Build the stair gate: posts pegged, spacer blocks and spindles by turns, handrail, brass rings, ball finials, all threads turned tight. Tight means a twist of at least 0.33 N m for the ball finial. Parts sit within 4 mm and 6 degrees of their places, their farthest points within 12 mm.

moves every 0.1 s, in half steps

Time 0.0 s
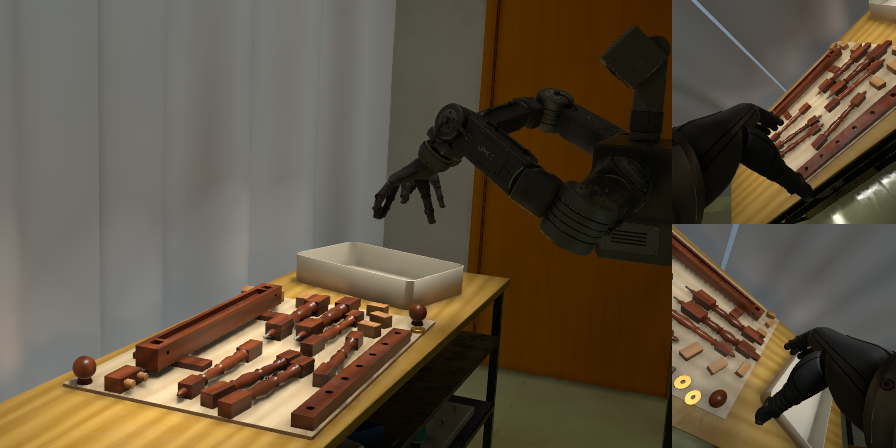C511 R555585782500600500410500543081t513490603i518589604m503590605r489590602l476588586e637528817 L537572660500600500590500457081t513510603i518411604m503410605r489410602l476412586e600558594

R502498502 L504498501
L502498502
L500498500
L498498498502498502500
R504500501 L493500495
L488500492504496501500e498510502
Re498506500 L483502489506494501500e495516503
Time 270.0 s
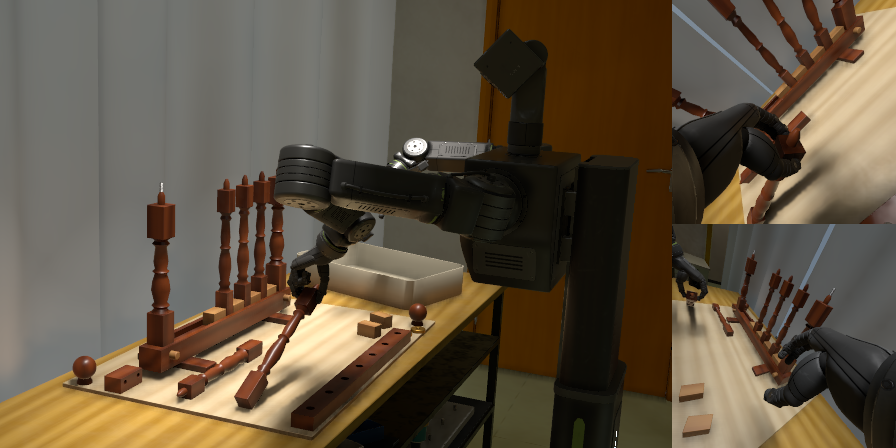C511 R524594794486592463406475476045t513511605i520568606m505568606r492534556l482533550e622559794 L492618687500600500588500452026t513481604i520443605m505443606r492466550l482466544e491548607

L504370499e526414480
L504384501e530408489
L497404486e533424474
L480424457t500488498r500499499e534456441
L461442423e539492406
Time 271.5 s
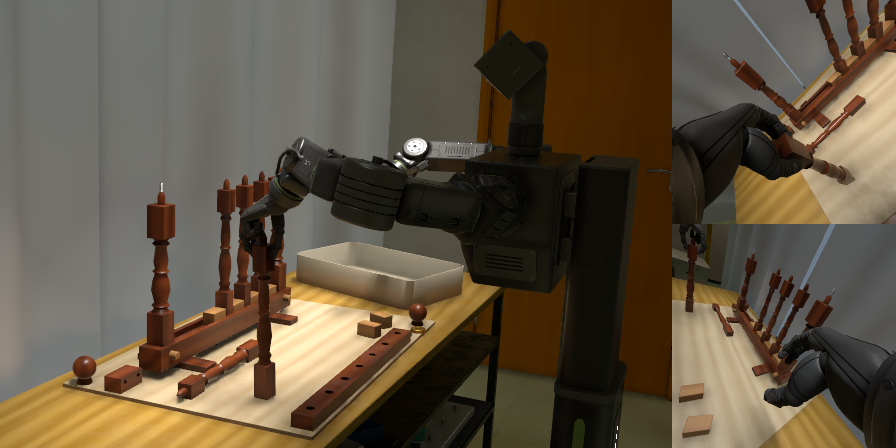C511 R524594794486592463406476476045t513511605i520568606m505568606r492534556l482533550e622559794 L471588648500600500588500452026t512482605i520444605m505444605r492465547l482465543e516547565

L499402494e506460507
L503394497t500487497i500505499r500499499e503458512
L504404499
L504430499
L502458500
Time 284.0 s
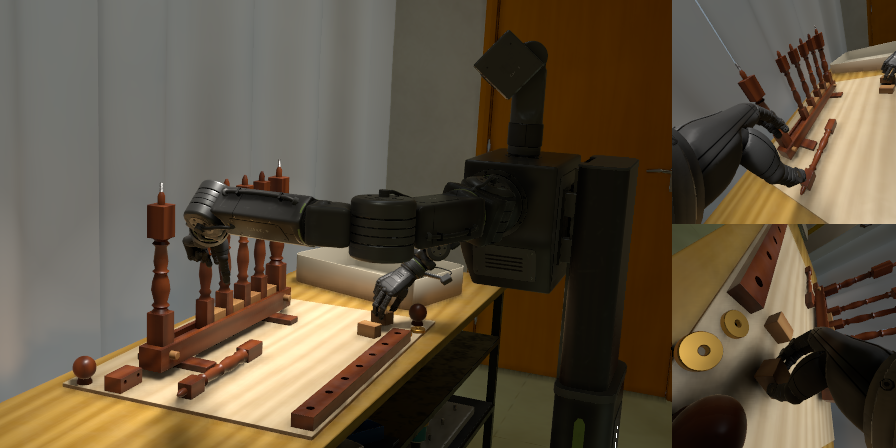C511 R535651770470593523432495427026t513518604i520556605m505556606r492534553l482533548e621568794 L454594629516592536548524416054t513494605i520428606m505428605r492466555l482467550e521558559

R502420500r500500498l500500498
R502418500r500500498
R502426500m499493498r500500498l500500498
R502446498
Ri500494499r500500498l500501498
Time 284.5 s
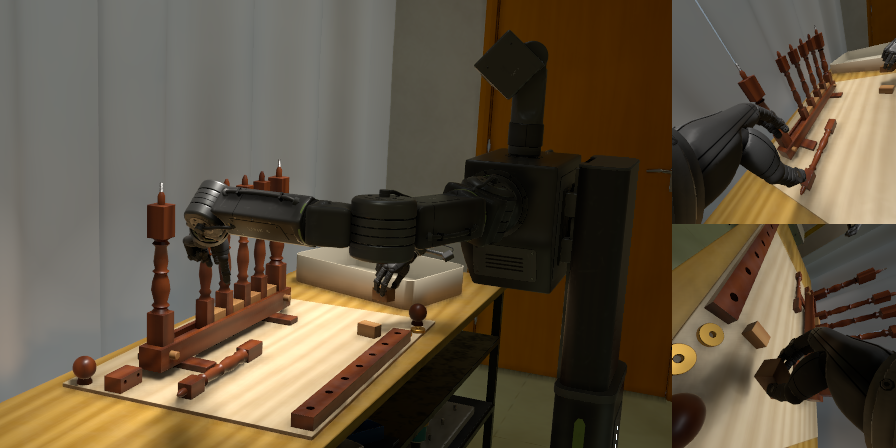C511 R535637770470593523432495427026t513518605i519556605m505556606r492534550l482533545e628565792 L454593629516592536548524416054t513494605i520428606m505428605r492466555l482467550e521558559

hold
hold
R502498500r500501498l500501498
hold
B500501500
B500507500
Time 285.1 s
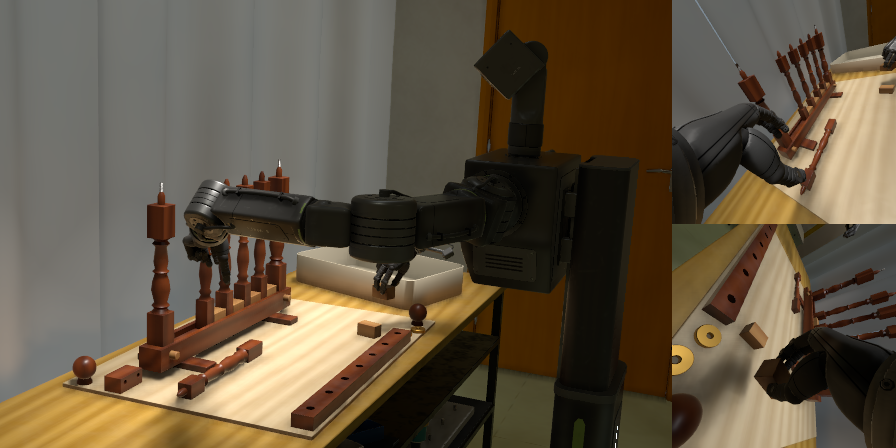C511 R535636770470593522432495427026t513518605i520556605m505556606r492534548l482535543e629565792 L454593629516592536548524416054t513494605i520428606m505428605r492466555l482467550e521558559

Rr499501499 B500519500
B499533499
B499545499
B499554499
B499559500
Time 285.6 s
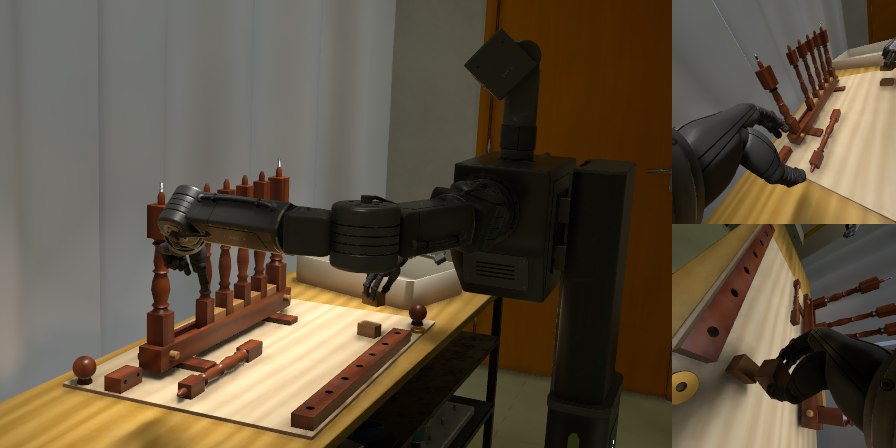C511 R527636750470593523432495427026t513518605i520556605m505556606r491535547l482535543e622565776 L446594609517592536548524416054t513494605i520428606m505428605r492466555l482467550e514559542

B498560499
B498557499
B499550499
B499541500
B499529500
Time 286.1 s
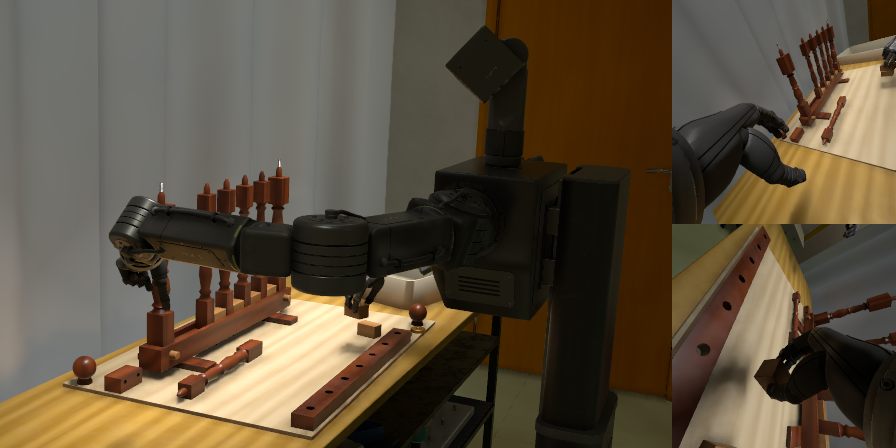C511 R518636725470593523431496427026t513518605i520556605m505556606r491535547l482535543e612565749 L435594584517592536548524416054t513494605i520428606m505428605r492466555l482467550e504558517

B500516500
hold
hold
hold
hold
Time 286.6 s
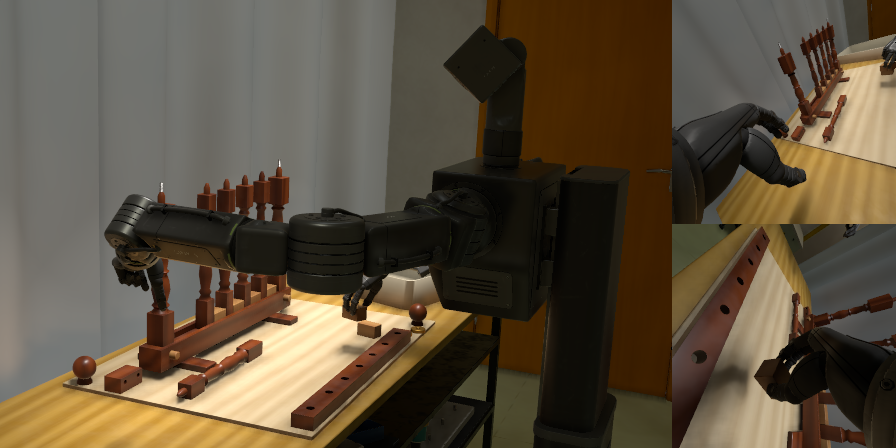C511 R517636725470593522431495427026t513518605i520556605m505556606r491535547l482535543e611565746 L435593584516592535547524415054t513494605i520428606m505428605r492466555l482467550e502558513

hold
hold
hold
hold
R498500500500502500500
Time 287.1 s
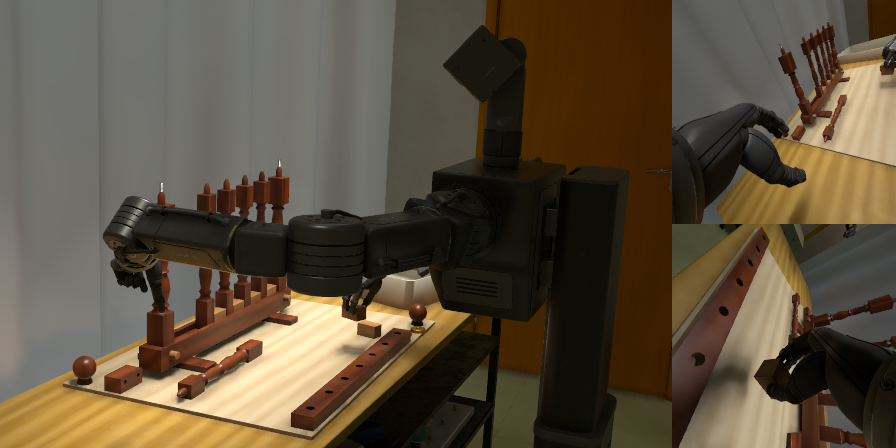C511 R517636724470593523431495427026t513518605i520556605m505556606r491535547l482535543e611565746 L435594583517592536548524415054t513494605i520428606m505428605r492466555l482467550e502558513

R479498490500510500500
R455496479500520502500
R428496469500532502500
R408494463499540504500
R396492457499546506500
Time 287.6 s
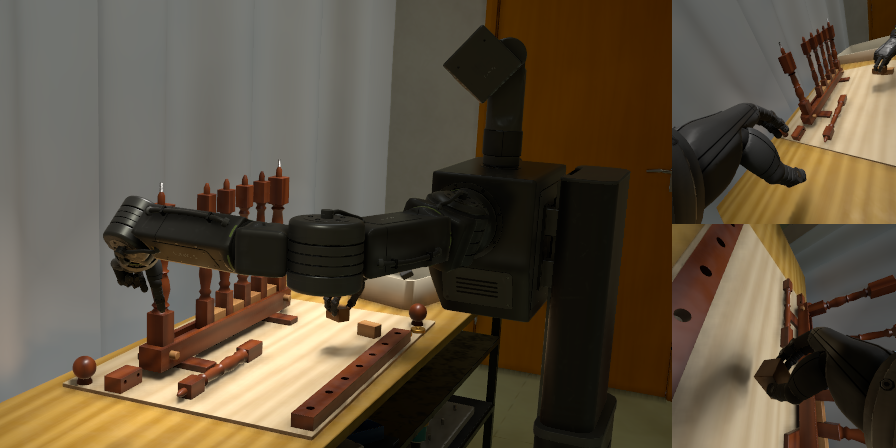C511 R505636720474593528420496440026t513518605i520556605m505556606r491535547l482535543e600566748 L435594583517592536548524415054t513494605i520428606m505428605r492466555l482467550e502558513

R392490456499548506500
R390490454500550508500
R390490454500550508500
R390492454499550506500
R390492454499550506500e360532461
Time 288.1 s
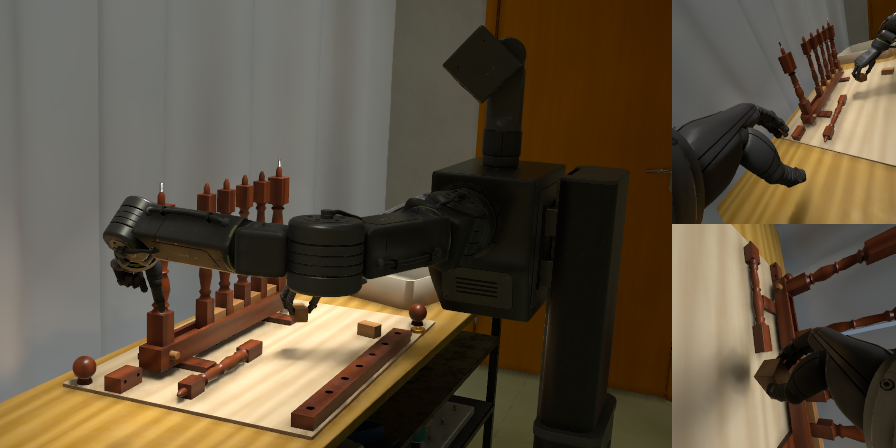C511 R483634712482592535405492470026t513518605i520556605m505556606r491535547l482535543e575573747 L435594583517592536548524415054t513494605i520428606m505428605r492466555l482467550e502558513

R390492456499550506500
R390492456499550506500
R390492456499550504500
R392492456499548504500
R392492456499548504500
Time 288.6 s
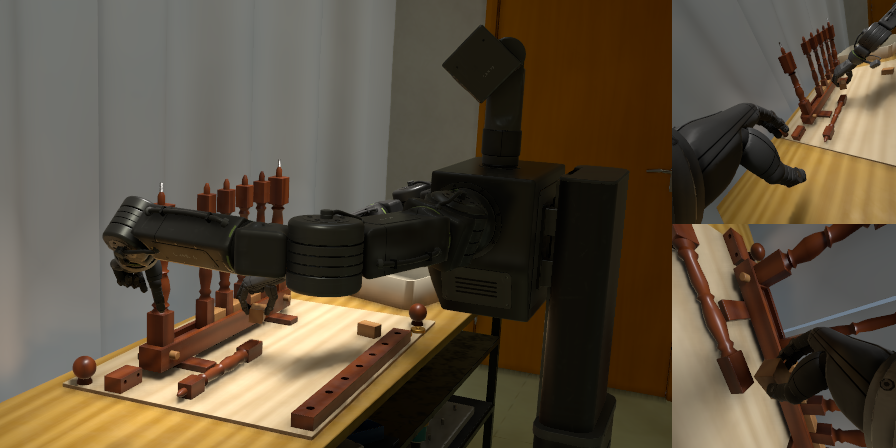C511 R461633703491592539401489503026t513518605i520556605m505556606r491535547l482535543e548579735 L435594583517592536548524415054t513494605i520428606m505428605r492466555l482467550e502558513

R392492456501548504500
R393494458501548504500e386510382
R391496462501546504500e394504372
R396504482501538504500
R404510502500526502500
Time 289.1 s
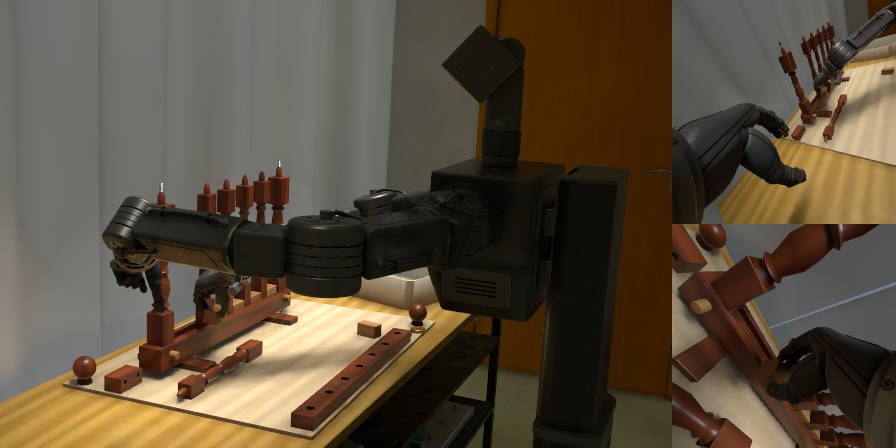C511 R439633697501592540406487533026t513518605i520556605m505556606r491535547l482535543e527581713 L435594583517592536548524415054t513494605i520428606m505428605r492466555l482467550e503558513

R422516519500514502500
R442516527
R466512522
hold
hold
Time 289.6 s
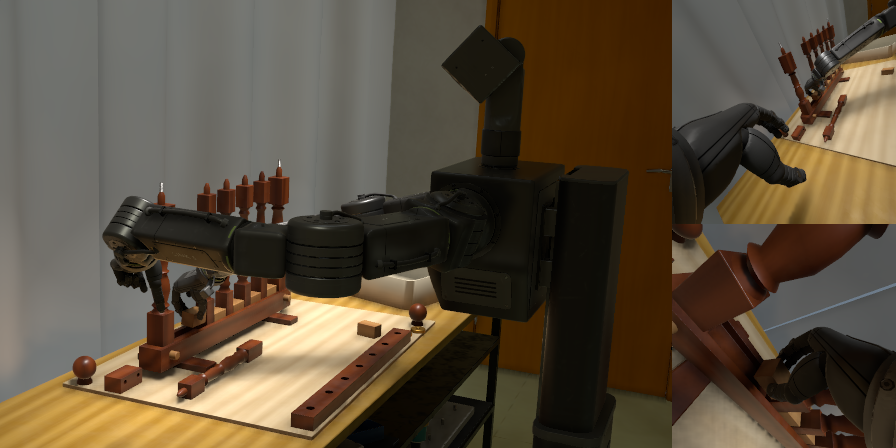C511 R429636700503592540408487537026t513518605i520556605m505556606r491535547l482535543e520582700 L435594583517592536548524415054t513494605i520428606m505428605r492466555l482467550e503558513

Ri499493498m500494498r500501500
R503498503
hold
hold
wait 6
R503504505502500500500
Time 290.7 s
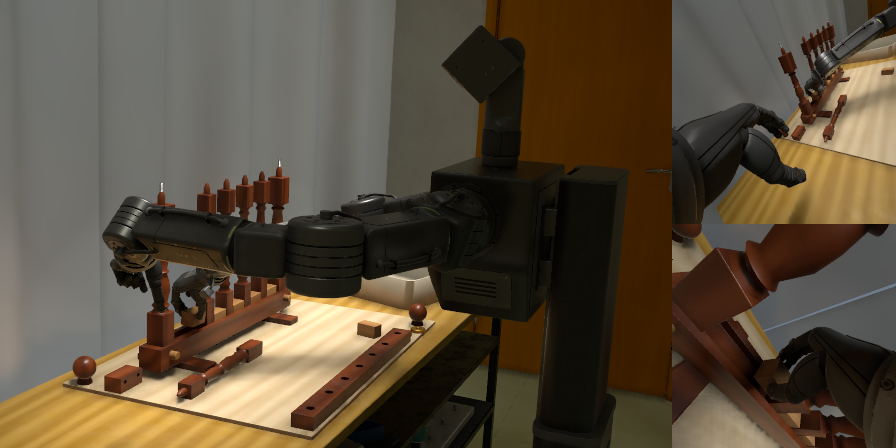C511 R429636701502592540408486537026t513518605i520556605m505556606r491536547l482535543e520582700 L435594583517592536548524415054t513494605i520428606m505428605r492466555l482467550e503558513

R504510509504500499500
R504514509
R504512507
R507508503
R510504500500500498500
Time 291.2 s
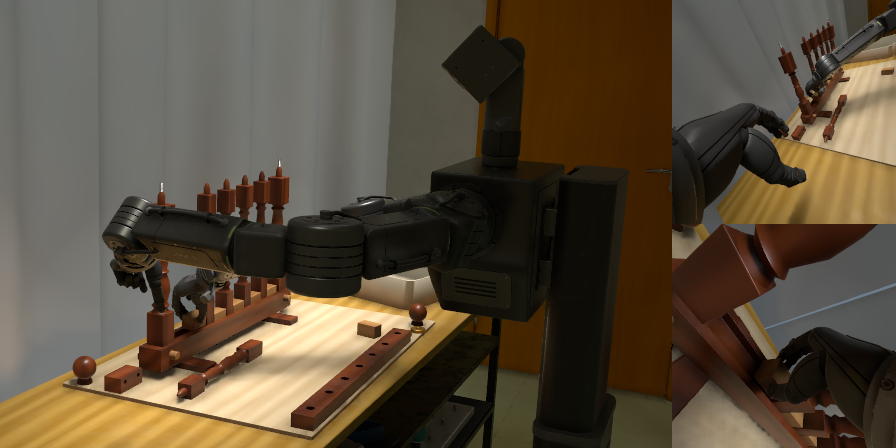C511 R429638702503591542408486536026t513518605i520556605m505556606r491536547l482535543e520583699 L435594583517592536548524415054t513494605i520428606m505428605r492466555l482467550e503558513

R508506500499500494500
R503510503495500489500
R499514504495500487500
R501514504495500489500
R503510503496500493500
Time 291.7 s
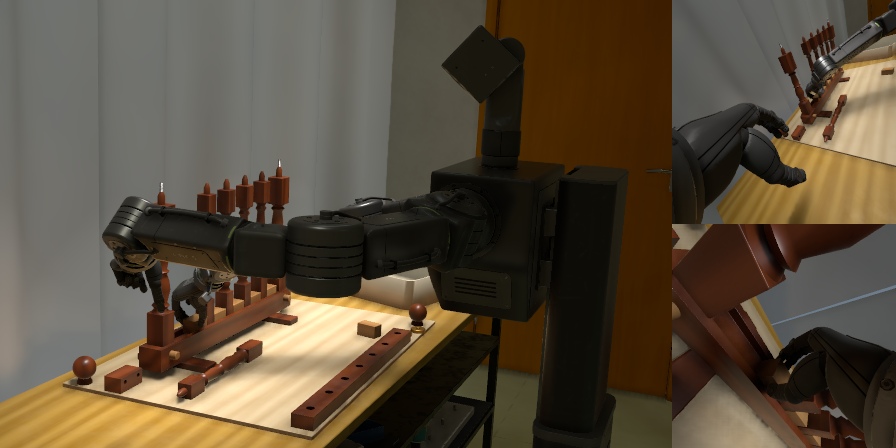C511 R430640702509591540407493537026t513518605i520556605m505556606r491536547l482535543e519583696 L435594583517592536548524415054t513494605i520428606m505428605r492466555l482467550e503558513

R503508503
hold
hold
hold
hold
Rt500507499i499497499m500497499
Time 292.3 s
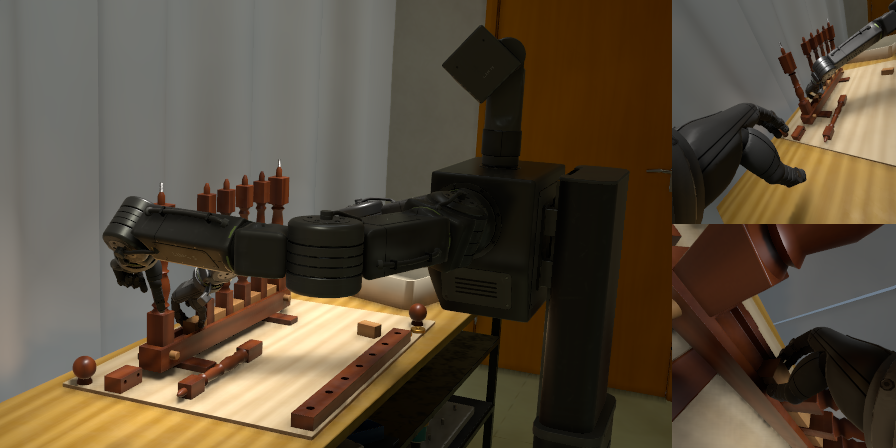C511 R429641702510592539407495536026t513517605i520555605m505556606r491536547l482535543e519584695 L435594583517592536548524415054t513494605i520428606m505428605r492466555l482467550e502558513

R504498501t500501500i500501500m500499500
Rt500499500m500501500
R504494501t500499500i500502500m500502500
R502486500t500498500i500502500m500503500
R502476498t500497500i500503500m500503500
